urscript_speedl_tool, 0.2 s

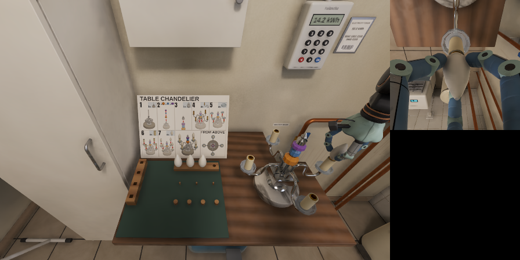R 472 413 359, -4 100 1, 50 1 87, 28, tips 0 -20 146, 20 12 146, -20 11 146. Base. Head 0 41. Camera 636, 0 66 75, 100 0 0

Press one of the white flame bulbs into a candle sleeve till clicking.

speedl(in_tool([0.006, -0.003, -0.043, -0.03, -0.06, 0.00]), a=5)
rq_move(232)
set_thumb([0.000, 0.000, 0.000])
set_index([0.000, 0.000, 0.000])
set_middle([0.000, 0.000, 0.000])
set_base([0.000, 0.000, 0.00])
set_head([0.00, 0.00])
